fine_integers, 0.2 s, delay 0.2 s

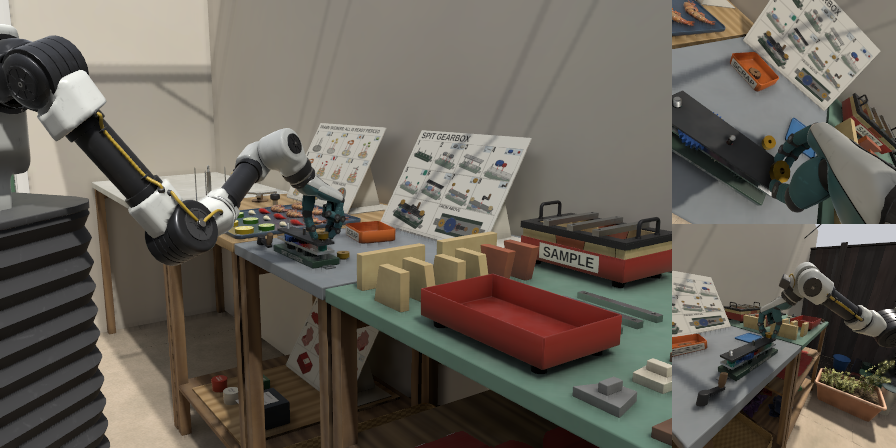R 514 -434 74, 1 0 -100, 82 -57 0, 21, tips 15 27 124, 24 63 125, 6 63 125, -10 43 56, -22 42 51. Base. Camera -783 -1009 386, 90 38 -20, 38 -92 -1
51443,-43415,7385,27792,14647,108,2126,1544,2673,12396,2414,6285,12528,626,6312,12518,-985,4266,5564,-2164,4155,5113,0,0,0

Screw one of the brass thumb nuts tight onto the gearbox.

51414,-43254,7384,31292,2946,41,768,1468,2671,12402,2319,6285,12528,625,6203,12513,-996,4289,5523,-2098,4070,5191,-20,9,-1
